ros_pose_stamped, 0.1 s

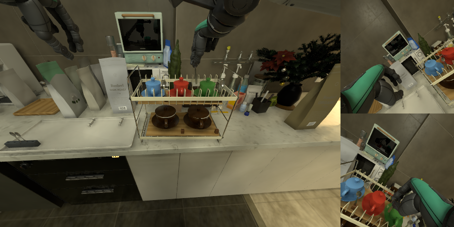R 543 -83 391, 37 7 -93, 93 -2 36, 0, tips 15 38 124, 23 50 126, 6 51 125, -10 43 55, -22 42 50. L 439 231 438, 37 1 -93, -93 0 -37, 17, tips 15 -31 124, 24 -63 125, 6 -63 125, -10 -40 66, -22 -39 60. Base. Head 0 30. Camera 137 0 472, 81 0 -58, 0 -100 0
right_pose: {position: {x: 0.5426, y: -0.0826, z: 0.3913}, orientation: {x: 0.696, y: 0.693, z: 0.159, w: 0.104}}
right_gripper: {position: 0.0000}
right_thumb: {thumb_x: 0.0153, thumb_y: 0.0384, thumb_z: 0.1236}
right_index: {index_x: 0.0235, index_y: 0.0503, index_z: 0.1257}
right_middle: {middle_x: 0.0062, middle_y: 0.0509, middle_z: 0.1251}
right_ring: {ring_x: -0.0103, ring_y: 0.0432, ring_z: 0.0553}
right_little: {little_x: -0.0222, little_y: 0.0421, little_z: 0.0505}
left_pose: {position: {x: 0.4395, y: 0.2311, z: 0.4377}, orientation: {x: -0.695, y: 0.694, z: -0.132, w: 0.136}}
left_gripper: {position: 0.0166}
left_thumb: {thumb_x: 0.0147, thumb_y: -0.0310, thumb_z: 0.1240}
left_index: {index_x: 0.0237, index_y: -0.0626, index_z: 0.1254}
left_middle: {middle_x: 0.0062, middle_y: -0.0626, middle_z: 0.1251}
left_ring: {ring_x: -0.0100, ring_y: -0.0402, ring_z: 0.0661}
left_little: {little_x: -0.0216, little_y: -0.0388, little_z: 0.0597}
base: {forward: 0.0000, left: 0.0000, turn_left: 0.000}
head: {pan: 0.001, tilt: 0.519}

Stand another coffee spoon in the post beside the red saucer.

right_pose: {position: {x: 0.5405, y: -0.0771, z: 0.3646}, orientation: {x: 0.697, y: 0.692, z: 0.157, w: 0.106}}
right_thumb: {thumb_x: 0.0165, thumb_y: 0.0500, thumb_z: 0.1194}
right_index: {index_x: 0.0216, index_y: 0.0436, index_z: 0.1234}
right_middle: {middle_x: 0.0058, middle_y: 0.0461, middle_z: 0.1226}
right_ring: {ring_x: -0.0106, ring_y: 0.0435, ring_z: 0.0553}
right_little: {little_x: -0.0218, little_y: 0.0421, little_z: 0.0503}
left_pose: {position: {x: 0.4394, y: 0.2313, z: 0.4377}, orientation: {x: -0.695, y: 0.694, z: -0.132, w: 0.136}}
left_gripper: {position: 0.0168}
left_thumb: {thumb_x: 0.0147, thumb_y: -0.0311, thumb_z: 0.1240}
left_index: {index_x: 0.0237, index_y: -0.0625, index_z: 0.1254}
left_middle: {middle_x: 0.0062, middle_y: -0.0626, middle_z: 0.1250}
left_ring: {ring_x: -0.0101, ring_y: -0.0402, ring_z: 0.0658}
left_little: {little_x: -0.0211, little_y: -0.0393, little_z: 0.0594}
base: {forward: 0.0000, left: 0.0002, turn_left: 0.000}
head: {pan: 0.002, tilt: 0.521}
